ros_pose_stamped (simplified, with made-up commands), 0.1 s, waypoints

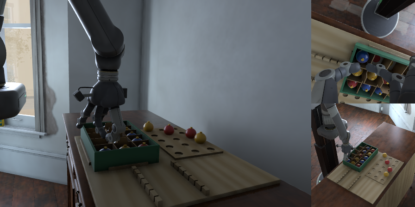R 402 -154 1048, -1 3 -100, -31 95 3, 14, tips 0 -19 158, 30 125 157, 0 17 161, -30 125 157. Base. Camera 261 -821 1277, 40 90 -17, 91 -40 5
pose: {position: {x: 0.4023, y: -0.1541, z: 1.0484}, orientation: {x: 0.157, y: -0.987, z: -0.016, w: 0.001}}
gripper: {position: 0.0136}
thumb: {thumb_x: 0.0000, thumb_y: -0.0194, thumb_z: 0.1583}
index: {index_x: 0.0303, index_y: 0.1248, index_z: 0.1567}
middle: {middle_x: 0.0000, middle_y: 0.0174, middle_z: 0.1607}
ring: {ring_x: -0.0303, ring_y: 0.1245, ring_z: 0.1571}
base: {forward: 0.0000, left: 0.0000, turn_left: 0.000}

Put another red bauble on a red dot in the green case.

pose: {position: {x: 0.4491, y: -0.1378, z: 1.0709}, orientation: {x: 0.158, y: -0.987, z: -0.019, w: 0.000}}
gripper: {position: 0.0127}
index: {index_x: 0.0303, index_y: 0.1246, index_z: 0.1570}
middle: {middle_x: 0.0000, middle_y: 0.0176, middle_z: 0.1606}
ring: {ring_x: -0.0303, ring_y: 0.1240, ring_z: 0.1577}
base: {forward: 0.0005, left: 0.0000, turn_left: 0.001}
